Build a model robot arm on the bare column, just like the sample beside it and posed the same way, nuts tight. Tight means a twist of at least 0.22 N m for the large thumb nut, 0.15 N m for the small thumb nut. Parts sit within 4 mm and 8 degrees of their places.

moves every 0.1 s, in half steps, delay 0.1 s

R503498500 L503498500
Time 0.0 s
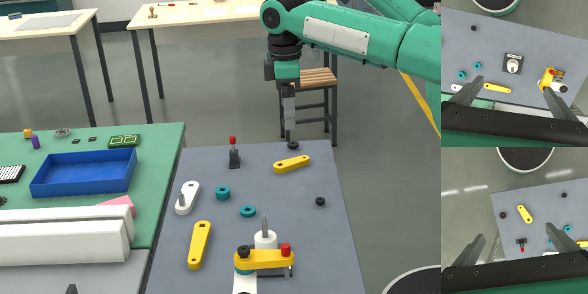C529 R556637630500600501494501400110e603596708 L523627508500600499495499400110e595587451

B502504501
B509513505
B517525509
B523536512
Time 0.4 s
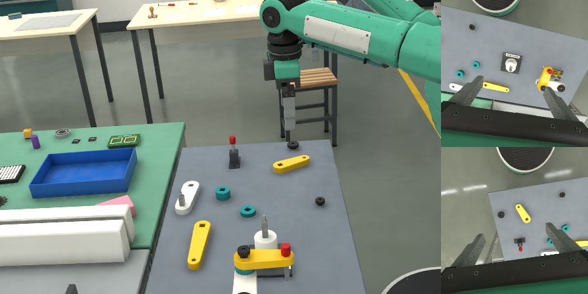C529 R552637624500600500495500400110e597596702 L521626502500600499496499400110e593587445

B527544515
B530548516
B530547516
B527542515
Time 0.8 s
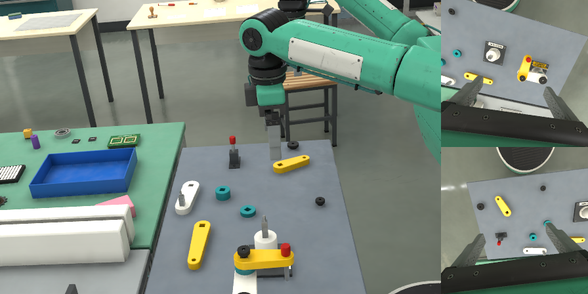C529 R535637597501600501500501400110e577596679 L509628473500600500501500400110e585587422

B522534512
B515524508
B507512504
hold
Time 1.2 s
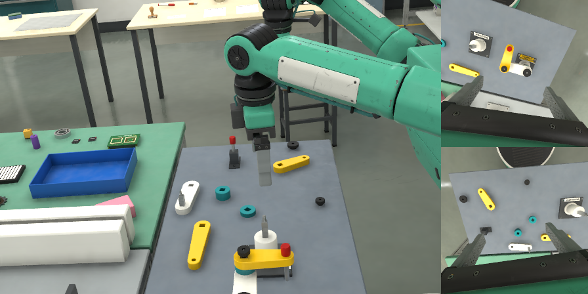C529 R527637582501600501503501400110e568596666 L504628458501600500504500400110e582587409

hold
hold
hold
hold
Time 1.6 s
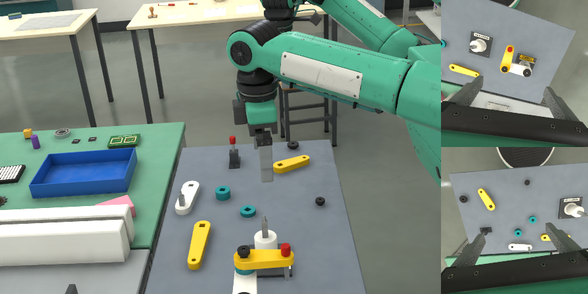C529 R528637584500600501503501400110e567596666 L505627460500600499504499400110e582587409

hold
hold
hold
hold
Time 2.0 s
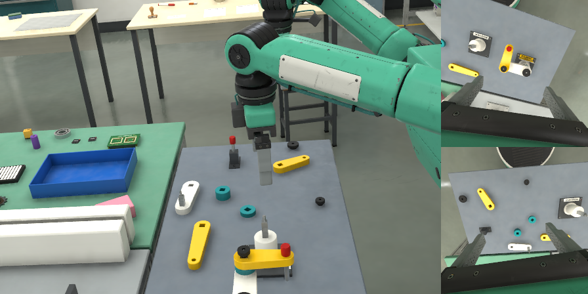C529 R528637584500600501503501400110e567596666 L505627460500600500504500400110e582587409

R490516501500512500460
R477538502500524500460
R459566503500542500460
R446590505500558500475e475522491
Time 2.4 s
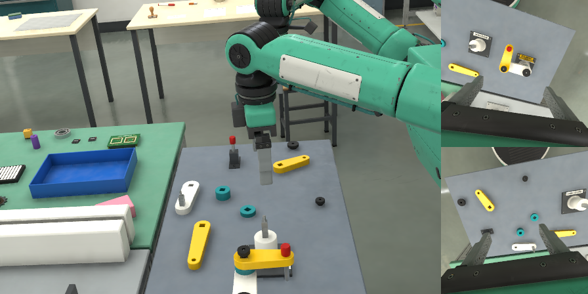C529 R523645584501600501484501401068e565599666 L505627460500600500504500400110e582587409

R438602504500566500500e472522488
R436604506499568501500e466528485
R435606504500568503500e464532482
R435606504500568503500e459534478
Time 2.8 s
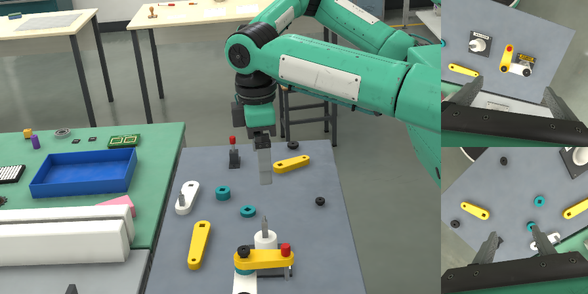C529 R508669585501600501438501421061e558604663 L505627460500600500504500400110e582587409

R435606504499568501500e459536475
R433606506499570501500
R435606507500570503500
R436606506501568501500
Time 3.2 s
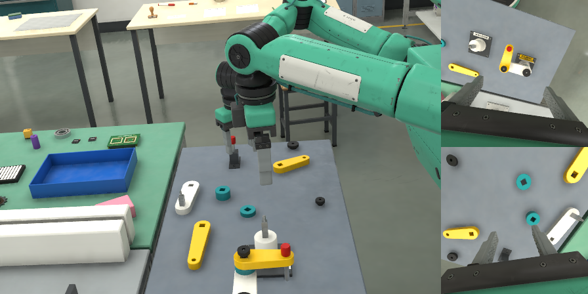C529 R492696586501600500405501470061e549613657 L505627460500600500504500400110e582587409

R441602505499566501500e457546461
R446596505500564503500
R462572504500550503500
R482544501500532503500
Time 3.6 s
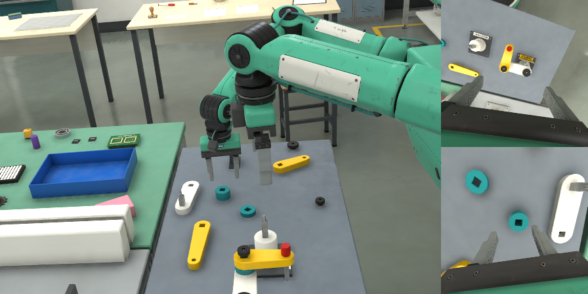C529 R483713587501600500400501508061e541622650 L505628460500600500504500400110e582587409

R493520501500516503500
hold
hold
hold
hold
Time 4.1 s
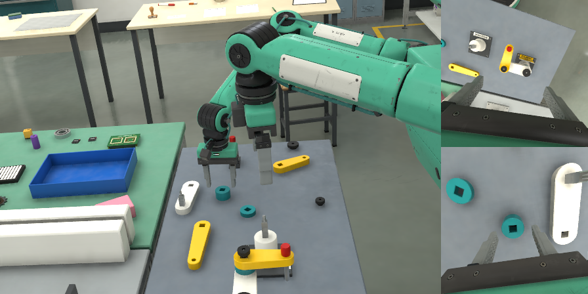C529 R481716587500600500401500515061e541623649 L505627460500600500504500400110e582587409

R503498500
hold
R506496500
hold
hold
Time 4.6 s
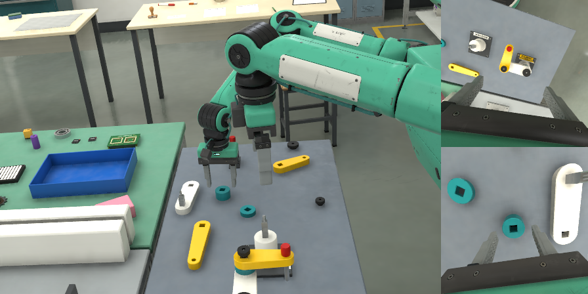C529 R482716587500600500401500515061e541623649 L505627460500600500504500400110e582587409

hold
R501516499
R503532497
R503536497
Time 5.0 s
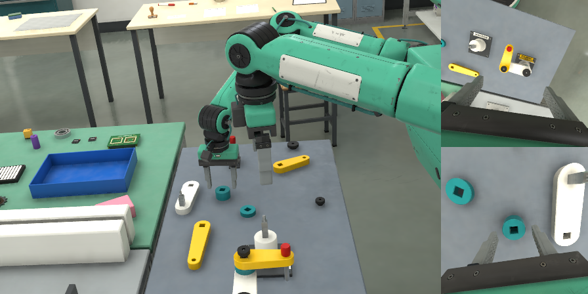C529 R482720586500600500401500515061e540625648 L505627460500600500504500400110e582587409

R501526499
R503514500
hold
hold
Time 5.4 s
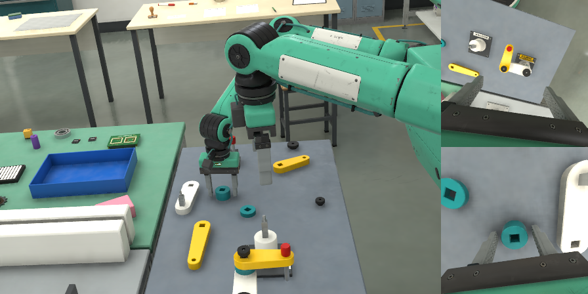C529 R482723586500600500401500515061e539627648 L505627460500600500504500400110e582587409

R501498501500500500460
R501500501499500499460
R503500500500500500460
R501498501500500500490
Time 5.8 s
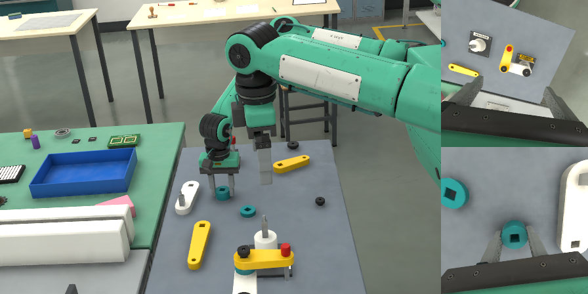C529 R482723586500600500401500515042e539627648 L505627460500600500504500400110e582587409

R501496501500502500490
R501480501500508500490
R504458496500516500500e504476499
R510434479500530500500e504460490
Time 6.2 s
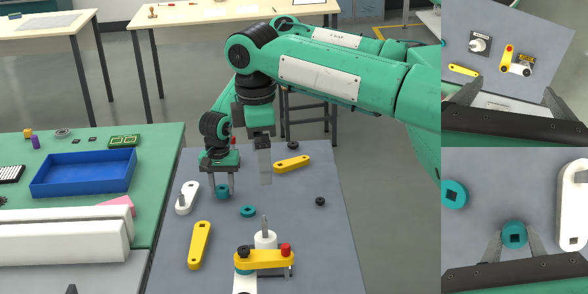C529 R482719586500600500402500521042e540624648 L505627460500600500504500400110e582587409

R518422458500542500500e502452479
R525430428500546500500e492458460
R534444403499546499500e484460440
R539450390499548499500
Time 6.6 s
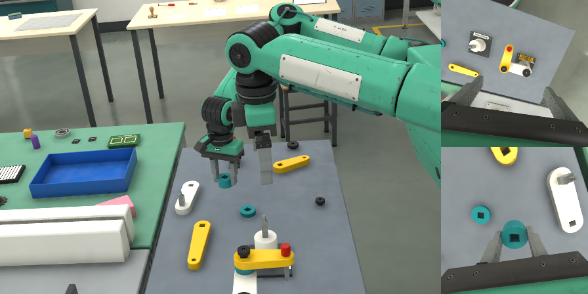C529 R488703568500600500417500556042e539614640 L505627460500600500504500400110e582587409

R537450389500548500500
R540452389500546500500
R540452389499546499500
R540452389499548499500e495464411
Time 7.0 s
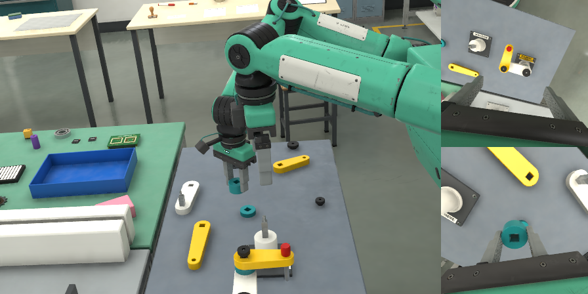C529 R495694546500600500439500579042e537605623 L505627459500600500504500400110e582587409

R539452390500548500500e500462408
R539450390499548501500e505466407
R540454392499548499500e509472405
R534472409499546499500
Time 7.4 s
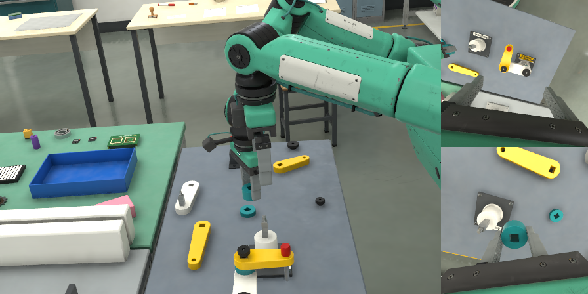C529 R503684522500600500472500596042e538597603 L505628459500600500504500400110e582587409

R527490427499544501500
R515510458499534501500
R506520486499522499500
R501516501499512499500
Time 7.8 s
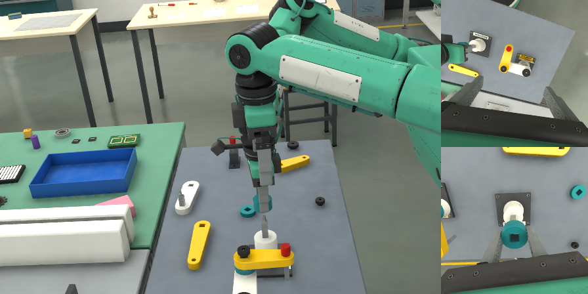C529 R507685511500600500498500600042e539596592 L505627459500600500504500400110e582587409

hold
hold
hold
R504500499501496501500
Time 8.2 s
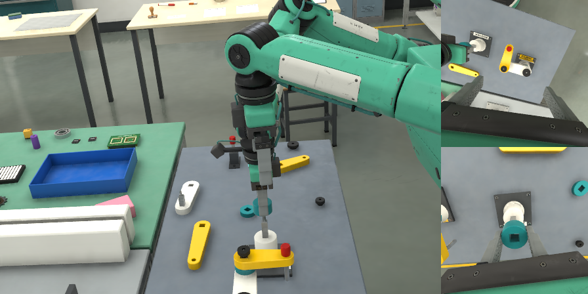C529 R507686511501600500499500600042e539596592 L505627459500600500504500400110e582587409

R504502496
R504510496501496501500
R503518500
R503526503499500501500
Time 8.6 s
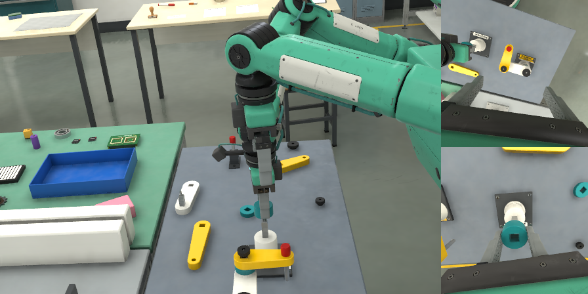C529 R507688510500600501497499600042e539597590 L505627459500600500504500400110e582587409

R501530504
R500534503
R501538501
R501540501
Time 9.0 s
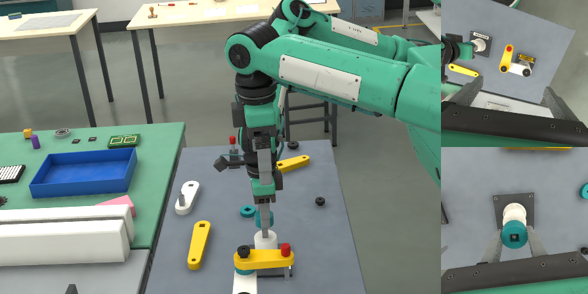C529 R507696510499600500497500600042e537601589 L505627459500600500504500400110e582587409

R503538503
R503528503
R501516501
hold
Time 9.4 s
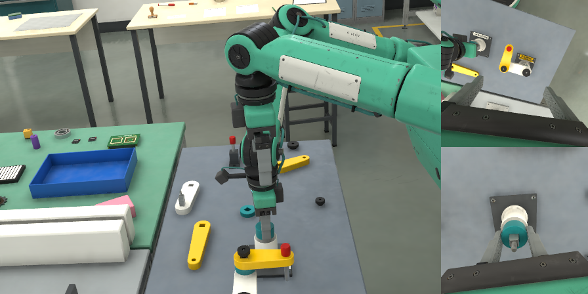C529 R507703510499600500497500600042e535604588 L505628459500600500504500400110e582587409

R503500503
hold
R501498501
R501498501500500500519
hold
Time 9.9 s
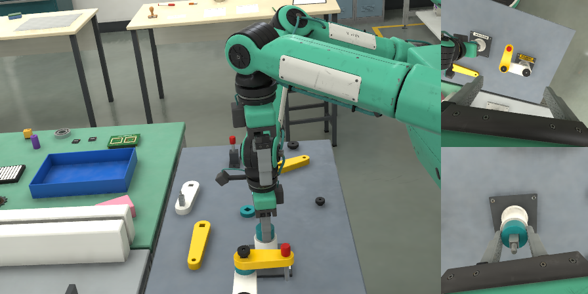C529 R507703510499600500497500600046e535604588 L505627459500600500504500400110e582587409

hold
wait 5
R501498504
hold
hold
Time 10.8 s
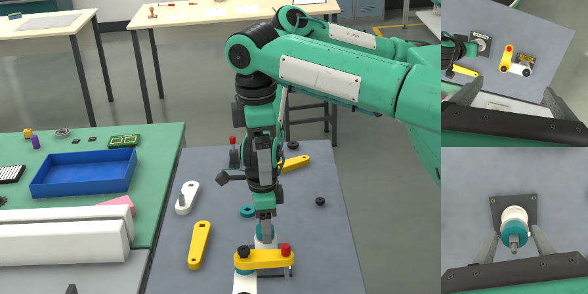C529 R507703510499600500497500600061e535604588 L505628459500600500504500400110e582587409

hold
R501482501500500500507
R503462503
R503432503
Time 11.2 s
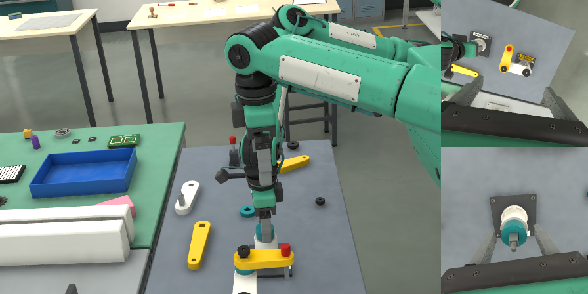C529 R507700510499600500497500600068e536602589 L505628459500600500504500400110e582587409

R504408501
R504394501e522456512
R501392504e524456510
R494410517500508500500
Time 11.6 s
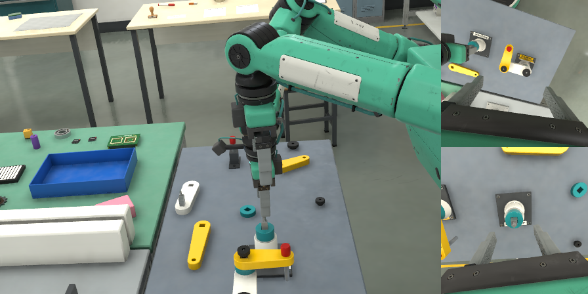C529 R507678511499600500497500600068e541592592 L505627459500600500504500400110e582587409

R484436532500518500500
R468478559499530499500
R456514581499544499500
R447538595500552500500
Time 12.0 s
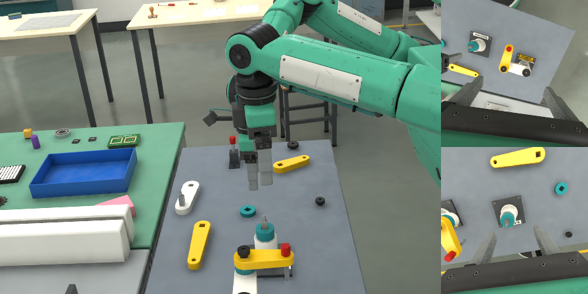C529 R500672522500600500520500598068e543589601 L505628459500600500504500400110e582587409

R444546601500554500500
R444548601500554500500
R443548602500556500500e483538555
R443548602500556500500e477558569
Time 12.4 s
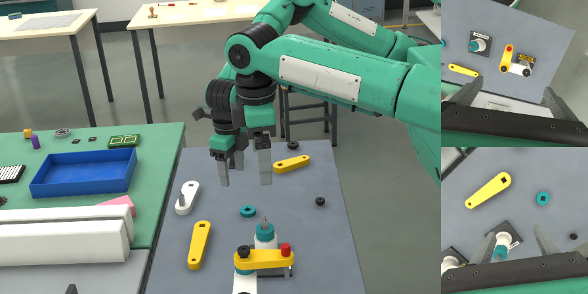C529 R486684547500600500563500578068e541594614 L505628459500600500504500400110e582587409

R443550605500556500500e479564568
R444550604500554500500e483564561
R443548602500554500500e485570559
R443548602500556500500e488566551
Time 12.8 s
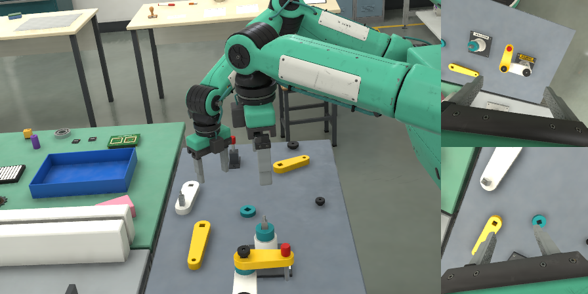C529 R474694566500600500587500550068e537608629 L505627460500600500504500400110e582587409

R444548601500554500500e492556538
R446548599501554501500e492564535
R447550595501554501500
R456554581500552500500
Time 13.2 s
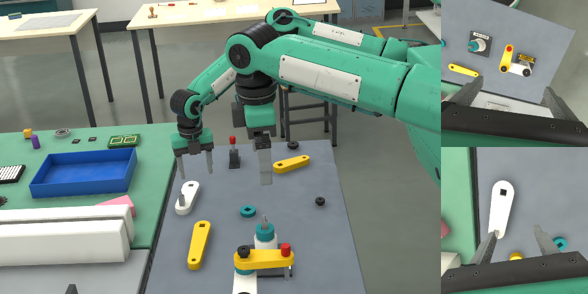C529 R462706588501600500599499510068e536620637 L505628460500600500504500400110e582588409

R468554559499548501500
R484544529500536503500e490542501
R496528510501522501500e493538501
R500512503500510500500
